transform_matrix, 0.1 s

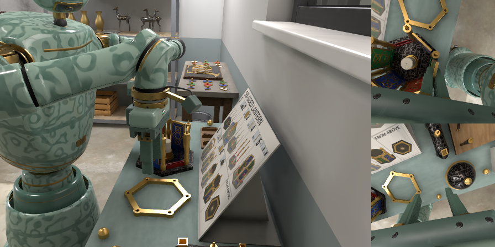R 539 -333 222, 1 0 -100, 3 -100 0, 52. L 385 35 158, 5 -30 -95, -99 -16 0, 4. Base. Camera 709 -824 516, -19 91 -38, 98 22 3
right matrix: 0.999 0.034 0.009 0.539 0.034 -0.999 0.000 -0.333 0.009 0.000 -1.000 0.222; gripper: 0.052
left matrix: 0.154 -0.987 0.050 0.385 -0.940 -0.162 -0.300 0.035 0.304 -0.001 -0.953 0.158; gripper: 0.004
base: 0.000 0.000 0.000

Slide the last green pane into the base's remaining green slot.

right matrix: 0.999 0.034 0.009 0.539 0.034 -0.999 0.000 -0.333 0.009 0.001 -1.000 0.222
left matrix: 0.155 -0.986 0.052 0.385 -0.940 -0.164 -0.300 0.035 0.305 -0.002 -0.953 0.128; gripper: 0.000
